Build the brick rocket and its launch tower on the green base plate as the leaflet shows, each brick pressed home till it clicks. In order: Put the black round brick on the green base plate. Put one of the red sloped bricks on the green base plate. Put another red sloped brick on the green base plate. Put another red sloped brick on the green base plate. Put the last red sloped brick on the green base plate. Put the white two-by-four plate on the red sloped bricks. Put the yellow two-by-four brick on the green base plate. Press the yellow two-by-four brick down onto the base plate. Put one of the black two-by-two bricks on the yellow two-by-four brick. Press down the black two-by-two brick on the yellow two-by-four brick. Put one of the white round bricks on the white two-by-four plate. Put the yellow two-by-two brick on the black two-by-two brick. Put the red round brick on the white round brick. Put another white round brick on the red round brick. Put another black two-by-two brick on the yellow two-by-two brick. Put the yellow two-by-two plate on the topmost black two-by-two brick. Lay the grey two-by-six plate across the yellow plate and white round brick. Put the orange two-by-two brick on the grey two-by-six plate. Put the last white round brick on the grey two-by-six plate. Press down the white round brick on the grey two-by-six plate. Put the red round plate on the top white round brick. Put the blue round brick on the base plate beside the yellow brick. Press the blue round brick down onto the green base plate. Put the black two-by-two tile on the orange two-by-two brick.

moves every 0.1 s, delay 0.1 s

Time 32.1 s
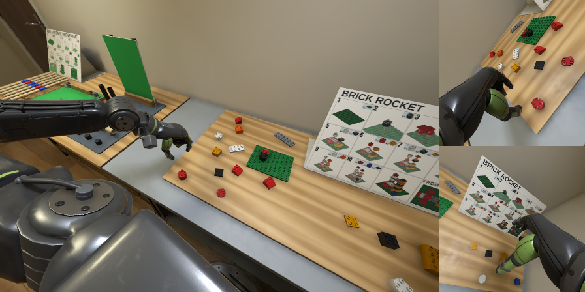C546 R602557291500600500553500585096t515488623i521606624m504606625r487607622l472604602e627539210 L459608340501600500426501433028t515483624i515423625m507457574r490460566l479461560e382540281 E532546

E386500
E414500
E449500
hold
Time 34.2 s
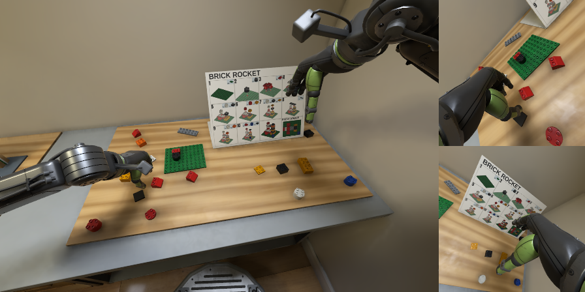C546 R550557337500600500497500600096t515488623i521606624m504606625r487607622l472604602e615539284 L443616324500600500496500400028t515483624i515423625m507457574r490460566l479461560e373571260 E498546

L507506503500499500500
hold
hold
L500499499
hold
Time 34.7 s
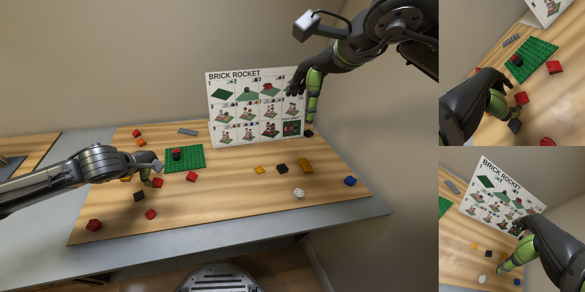C546 R550557337500600500497500600096t515488623i521606624m504606625r487607622l472604602e615539284 L446618326500600500498500400028t515483624i515423625m507457574r490460566l479461560e376575266 E498546

hold
L500499498
hold
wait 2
L500507499501500500500
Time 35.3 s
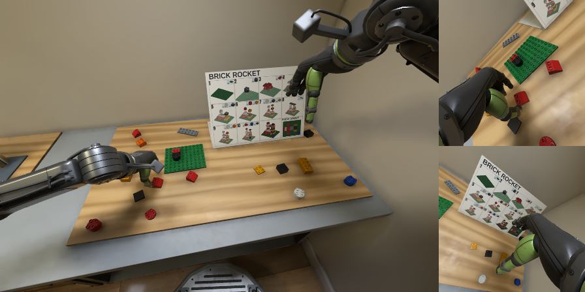C546 R550557337500600500497500600096t515488623i521606624m504606625r487607622l472604602e615539284 L446618325500600500497500400028t515483624i515423625m507457574r490460566l479461560e376575266 E498546

L500515499t500496500i500505500
L499517499
L500514499t500496500
L500508499t500497500i500504500
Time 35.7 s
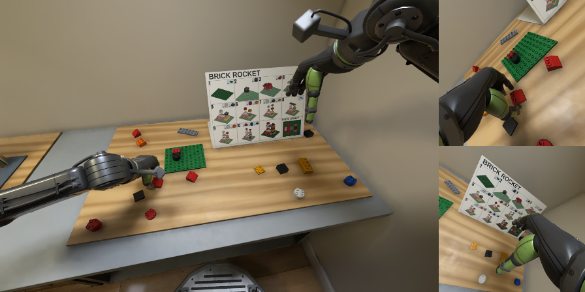C546 R550557337500600500497500600096t515488623i521606624m504606625r487607622l472604602e615539284 L445624325500600500497500400023t515480624i515428625m507457574r490460566l479461560e376577264 E498546

Lt500497500i500504500
L500500499i500504500
L500499499t500497500i500505500
L501493500500504500500
